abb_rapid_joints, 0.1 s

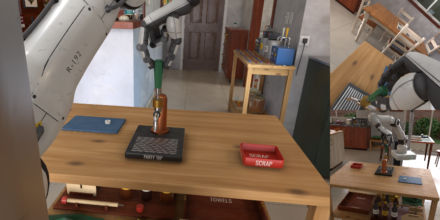R joints 48 38 49 -14 134 -157, 539 -362 292, 1 0 -100, 42 91 0, 23, tips 22 44 176, 34 89 178, 8 87 177, -14 60 80, -31 59 72. Torso joints 454. Camera -264 -118 443, 89 -30 -34, -31 -95 3
MoveAbsJ [48.2,38.4,49.1,-13.9,133.5,-156.9], vmax, fine, tool0;
g_MoveTo 22.9;
Set_thumb [22.0,44.0,176.4];
Set_index [34.3,89.1,178.3];
Set_middle [7.9,87.4,177.5];
Set_ring [-14.0,60.4,79.7];
Set_little [-31.0,59.3,72.3];
Set_torso [453.9];

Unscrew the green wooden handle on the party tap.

MoveAbsJ [48.0,38.9,48.4,-15.0,134.5,-157.1], vmax, fine, tool0;
g_MoveTo 25.3;
Set_thumb [21.5,43.2,176.3];
Set_index [34.3,91.1,178.2];
Set_middle [7.9,89.8,177.5];
Set_ring [-14.3,60.8,79.6];
Set_little [-30.4,59.1,72.7];
